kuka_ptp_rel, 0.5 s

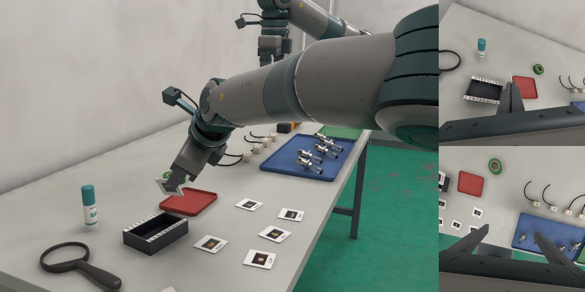R joints 114 24 -82 72 -73 113 -127, 650 -155 1016, 0 0 -100, 0 -100 0, 128. L joints -52 141 50 97 106 -32 58, 767 181 906, 57 -40 -72, -4 -89 46, 2. Torso joints 451. Camera 426 851 1207, 33 -90 -29, -94 -34 0

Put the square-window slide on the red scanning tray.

R: PTP_REL {A1 -0.03, A2 0.02, A3 -0.01, A4 0.06, A5 -0.01, A6 -0.03, A7 0.02}
L: PTP_REL {A1 -4.49, A2 1.12, A3 2.48, A4 -1.75, A5 10.08, A6 5.82, A7 8.30}
L: GRIP(0.3)
